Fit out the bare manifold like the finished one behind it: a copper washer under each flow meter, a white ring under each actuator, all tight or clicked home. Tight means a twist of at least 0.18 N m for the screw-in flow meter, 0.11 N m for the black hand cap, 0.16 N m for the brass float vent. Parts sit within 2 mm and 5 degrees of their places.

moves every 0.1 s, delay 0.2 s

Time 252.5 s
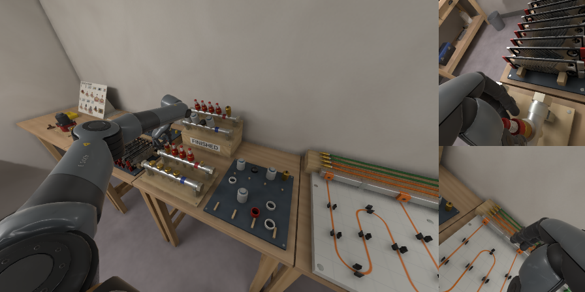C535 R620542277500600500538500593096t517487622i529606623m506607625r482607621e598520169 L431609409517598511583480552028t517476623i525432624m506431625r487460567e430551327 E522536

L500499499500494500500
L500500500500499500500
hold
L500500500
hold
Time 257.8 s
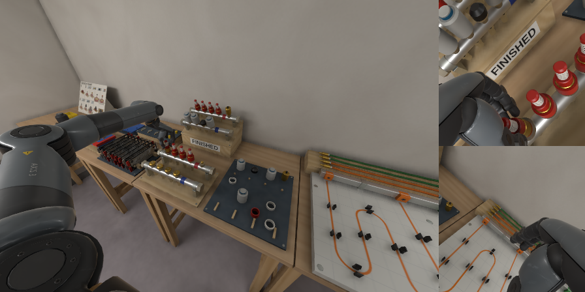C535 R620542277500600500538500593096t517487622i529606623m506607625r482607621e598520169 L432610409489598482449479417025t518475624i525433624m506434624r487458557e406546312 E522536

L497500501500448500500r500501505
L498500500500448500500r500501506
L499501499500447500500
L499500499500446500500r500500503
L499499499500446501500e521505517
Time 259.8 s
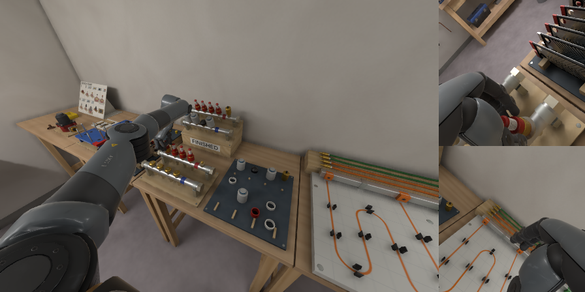C535 R620542277500600500538500593096t517487622i529606623m506607625r482607621e598520169 L432610409513598516562480576027t517475624i525432624m506432624r487460567e442554331 E522536

Lt499500500i500504501m500505500
Lm500502500
L500500500500502500500t500495498i500500499
L500500501500513500500t501486496i500502498m500504497r500500498
L499500501500527500500t502480494i500506497m500507496r500500497e466490491
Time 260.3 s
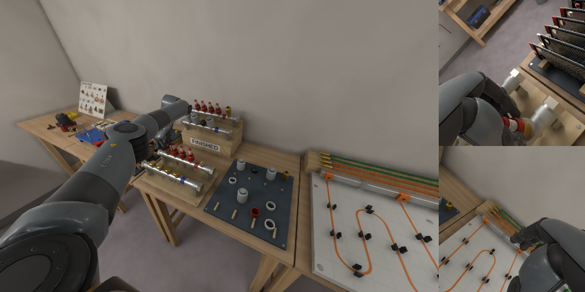C535 R620542277500600500538500593096t517487622i529606623m506607625r482607621e598520169 L432610409512598515563480575020t517473624i525436625m506437625r487460567e442554331 E522536

L498499501500540499500t502481494i499508498m500510496
L497499502500549499500r500500497
L497499502500553499500t501483495r500500497
L498499503501554499500r500500497e464486480
L499499503501553499500r500500497
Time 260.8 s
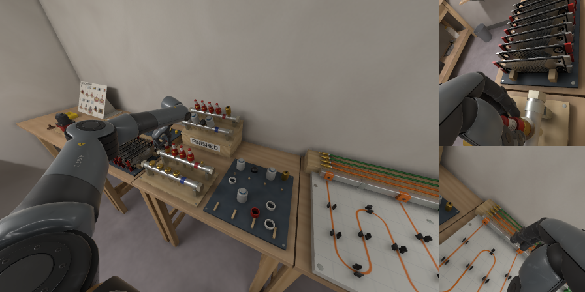C535 R620542277500600500538500593096t517487622i529606623m506607625r482607621e598520169 L432610409519598504596480519017t517470623i525436624m506436625r487460563e425549325 E522536

L499499503500554499500
L499500503500554500500t502481494r500499497
L500500502501554499500
L500499502500553499500
L500500502500553499500r500499499e490495490
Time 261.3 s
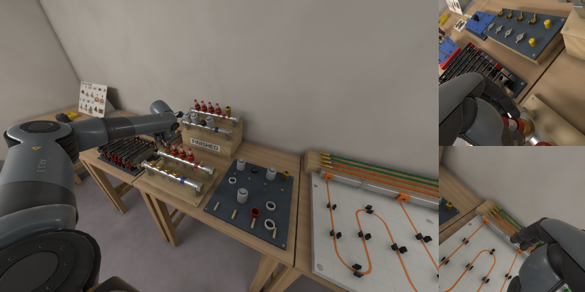C535 R620542277500600500538500593096t517487622i529606623m506607625r482607621e598520169 L432610409513598485566480428017t517470624i525437624m506436625r487459558e409545315 E522536

L501499502500553499500
L502499501500552499500
L502499501500550499500
L502499500500549499500
L501499500500549499500
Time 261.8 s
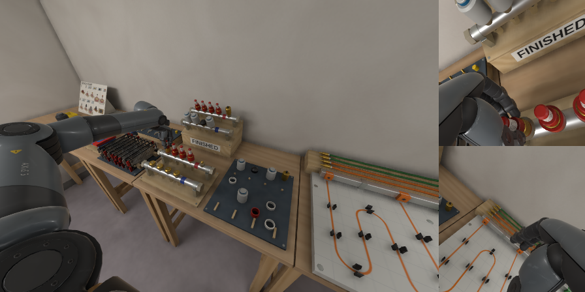C535 R620542277500600500538500593096t517487622i529606623m506607625r482607621e598520169 L432610409494598480474479406017t517470624i525437624m506436625r487458557e404543310 E522536

L501500501500551499500
L501500501500544499500e527510523
L501500501499533500500
L501500501499520500500
hold
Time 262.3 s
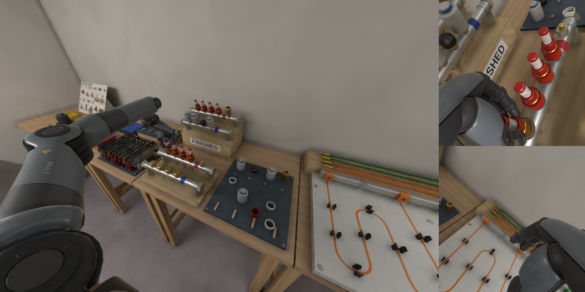C535 R620542277500600500538500593096t517487622i529606623m506607625r482607621e598520169 L432610410482598492411480458017t518470624i525436624m506437625r487458557e412549318 E522536

L500500501500502500500
hold
Lt500483495m500509496r500499499
L501500502499498501500t500492498i500503499m500504498
L500500502499497501500t500501500i500499500m500499500r500501500
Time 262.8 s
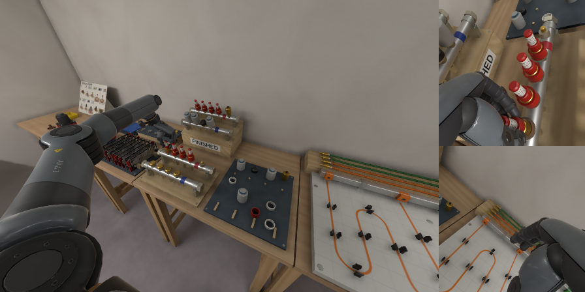C535 R620542277500600500538500593096t517487622i529606623m506607625r482607621e598520169 L432610409482598494406481470017t518470624i525436624m506437625r487458557e417550321 E522536

L500500502500489500500r500501501
L500500502500477500500t500501500i500498500m500498500
L500499501500465500500t500501500i500498500m500497500
L499499500500455500500t500502500i500497500m500496500
L499499500500451500500t500502499i500499500
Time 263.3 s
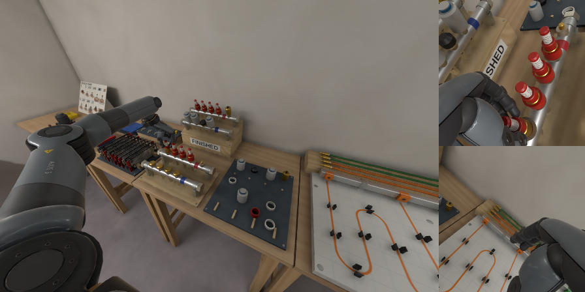C535 R620542277500600500538500593096t517487622i529606623m506607625r482607621e598520169 L432610410483598489417480448022t518473624i525435624m506435625r487458557e413549318 E522536

L499500500500451500500
L499500501500451500500i500499500m500499500r500501504
L498501501500450500500t499500500r500501505e497493495
L497500501501449500500r500502506
L498500500501447500500r500501505
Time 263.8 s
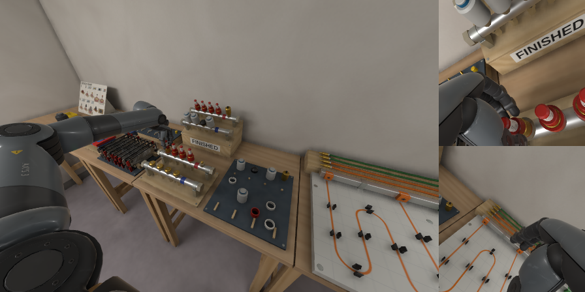C535 R620542277500600500538500593096t517487622i529606623m506607625r482607621e598520169 L432610410498598479491479403027t518475623i525432624m506432625r487459559e404544310 E522536

L499500499500446500500r500500504
L499500498500447500500e516502515
L499500499500446501500
L499499499500446501500r500500501
L500500498499447500500
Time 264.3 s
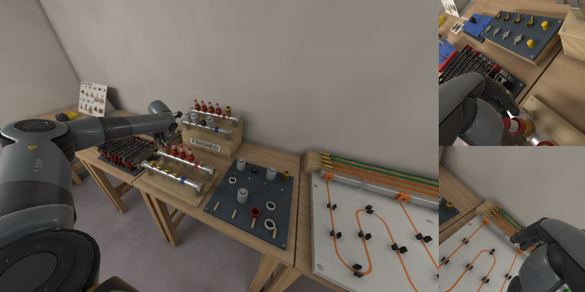C535 R620542277500600500538500593096t517487622i529606623m506607625r482607621e598520169 L431610409516598488577480440027t517475623i525432624m506431625r487460566e408544314 E522536

L501501498499446500500
L502501498499446500500e538509520
L502501497499447500500
L502499497500451500500
L502500498500462500500
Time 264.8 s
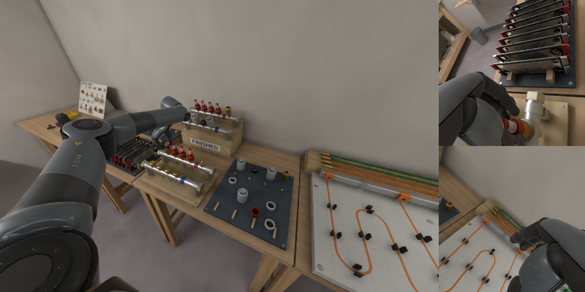C535 R620542277500600500538500593096t517487622i529606623m506607625r482607621e598520169 L431610409519598508592480535027t517475623i525432624m506431625r487460567e424548325 E522536

L501500498500475500500
L501500499500488500500
hold
hold
L500501500m500501500
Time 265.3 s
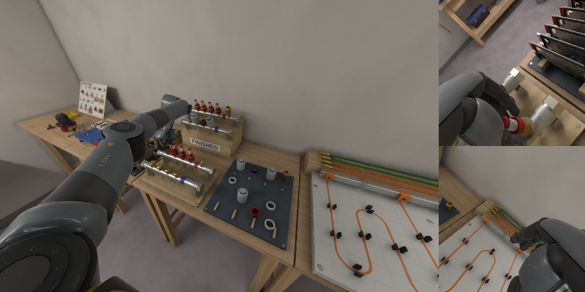C535 R620542277500600500538500593096t517487622i529606623m506607625r482607621e598520169 L432610409513598516563480575027t517475623i525432624m506431625r487460567e440553330 E522536

Lt500495500i500504500m500505500
L500501500499500500500
Li500504500m500505500
Lt500501500i500504500m500505500
L500499500500502500500t500501500i500499500m500501500
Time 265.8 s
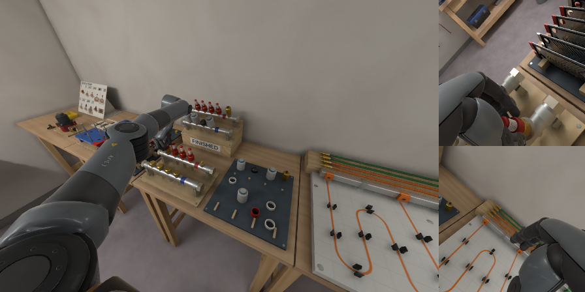C535 R620542277500600500538500593096t517487622i529606623m506607625r482607621e598520169 L432610409513598515563480575020t517472624i525435624m506436625r487460567e442554331 E522536

L499500500500514500500t501493498i500502499m500503498r500500499
L499500501500527500500t501486496i500506498m500506496r500500497
L498499502501540500500t501484496i499508498m500508497e458484487
L498499502501549499500t501487496i500506498m500507497r500500497
L498499502500553499500t502486496m500508497r500500497
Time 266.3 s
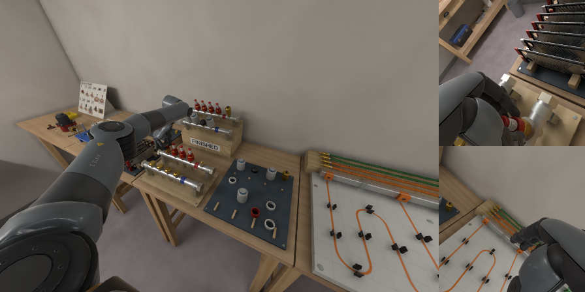C535 R620542277500600500538500593096t517487622i529606623m506607625r482607621e598520169 L432610409516598511582481554018t517470623i525436624m506436624r487460565e434552329 E522536

L498499503500554500500t502484495i499507498m500509496r500500497
L499499503500554500500r500500497
L499499503500554499500t502483495r500500497
L499500503500553499500e475491479
L500500502501553499500r500499498
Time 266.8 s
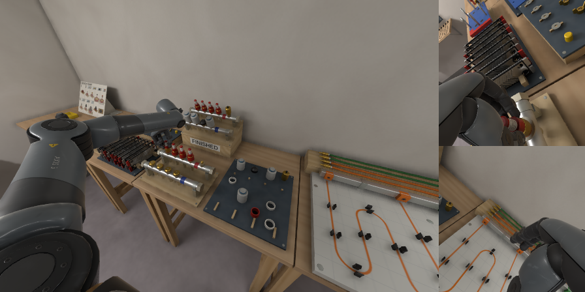C535 R620542277500600500538500593096t517487622i529606623m506607625r482607621e598520169 L432610409517598491589481459017t517470623i525437624m506437624r487460560e414546319 E522536

L500499502500554499500
L500499502500553499500
L501499502500552499500t501483495r500499499
L502499501500551499500e500499500
L502499501500550499500
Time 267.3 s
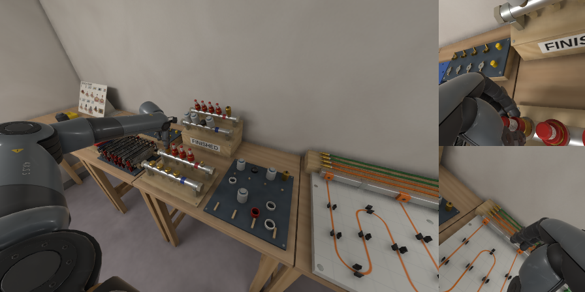C535 R620542277500600500538500593096t517487622i529606623m506607625r482607621e598520169 L432611409502598480513480403017t518470623i525436624m506437624r487459558e404543310 E522536

L502499500500549499500
L502499500499549499500
L501500501499550499500
L501500500500544499500
L501500500500533499500
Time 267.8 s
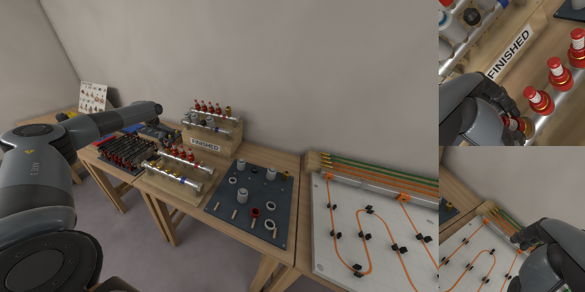C535 R620542277500600500538500593096t517487622i529606623m506607625r482607621e598520169 L432611409485598486428480433017t518470623i525436624m506437624r487458557e407546314 E522536

L501500501499520500500
hold
L500500501500502500500
L500500501500500500500t499483495m500508497r500499499
Lt499484495
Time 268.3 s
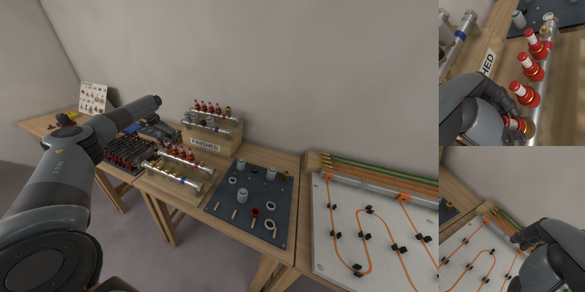C535 R620542277500600500538500593096t517487622i529606623m506607625r482607621e598520169 L432611410482598494407481470017t518470623i525436624m506437624r487458557e417551321 E522536

Lt500492498i500503499m500504499
L500500502500497501500t501500500i500499500m500500499r500501501
L500500502500489501500t501501500m500499500
L500500502499477500500t500502500i500498500m500498500e486491490
L500500501499465500500t500501500i500498500m500496501
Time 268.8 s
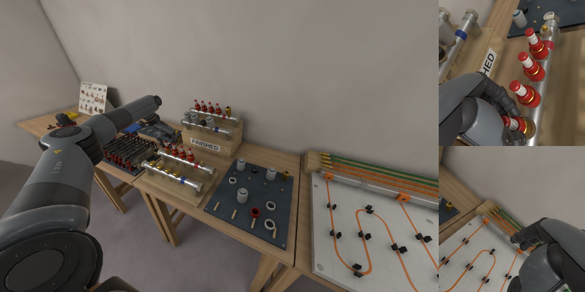C535 R620542277500600500538500593096t517487622i529606623m506607625r482607621e598520169 L432611410481598494408480467019t518472624i525435624m506437624r486458557e416551321 E522536

L499499500500455500500t500501500i500498500m500497500
L499499499501451500500
L499499499501451500500
L498500500500451500500m500498500r500500501
L498501501500450500500i500499500r500501505e499493498
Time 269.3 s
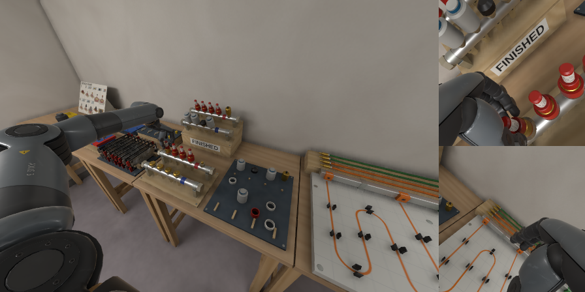C535 R620543277500600500538500593096t517487622i529606623m506607625r482607621e598520169 L432611410491598482456480413024t518474624i525433624m506433624r487458557e406545312 E522536

L498501501500449500500t499501500r500501505
L498500500501447500500r500501506
L499500499501446500500r500501504
L499500499500446500500
L499500499500446500500r500500502e522503519
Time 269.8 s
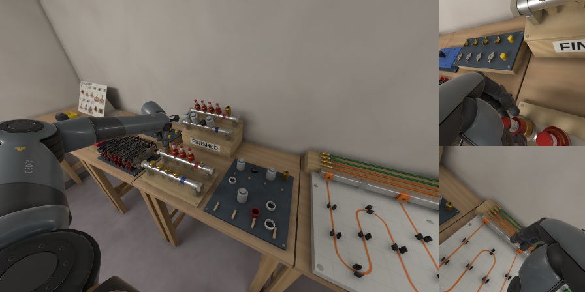C535 R620542277500600500538500593096t517487622i529606623m506607625r482607621e598520169 L431611409510598483547480414027t517475624i525432624m506432624r487460563e405542311 E522536

L500500499499446500500
L500499498499447500500
L501500497499447501500
L501501497499447501500
L502501498500446500500
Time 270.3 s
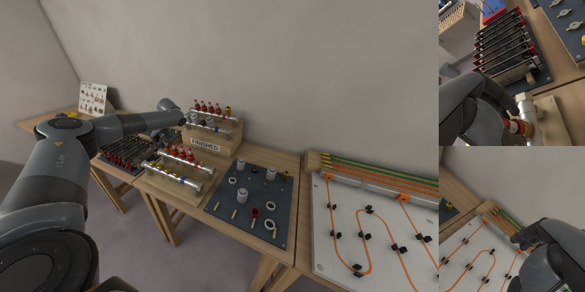C535 R620542277500600500538500593096t517487622i529606623m506607625r482607621e598520169 L431610409520598500598480494027t517475624i525432624m506432624r487460566e416545320 E522536

L503501498500450500500
L503500498499462500500
L502500498499474500500
L500500499500488500500r500500501
hold
